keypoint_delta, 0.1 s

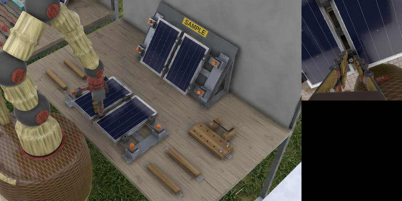R -233 1364 1219, -1 100 5, 35 5 -93, 21. Base. Camera 1475, 0 73 69, 100 0 0

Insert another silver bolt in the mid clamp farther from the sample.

R501495500499499503502499495
